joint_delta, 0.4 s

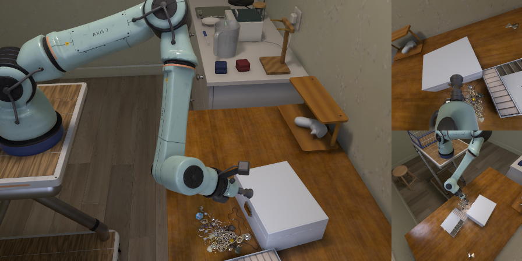R joints -8 68 -45 121 -40 -79 -134, 828 -294 177, 81 17 -56, 12 -98 -13, 40. Camera 646 -889 840, 7 79 -61, 100 -9 0

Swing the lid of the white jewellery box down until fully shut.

R497491493506489504507500
